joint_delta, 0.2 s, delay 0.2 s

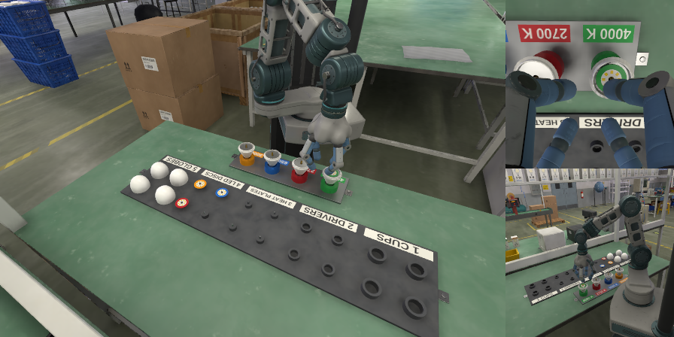R joints 78 -101 7 121 0 52 10, 387 -38 109, 0 0 -100, 97 23 0, 46, tips 0 -33 157, 33 0 157, 0 33 158, -33 0 157. Torso joints 537. Base. Camera 926 -265 575, -75 3 -66, 7 100 -3

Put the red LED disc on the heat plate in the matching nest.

R559618498498501506322501t500499500i501500500m500500500r499500500 B500500500
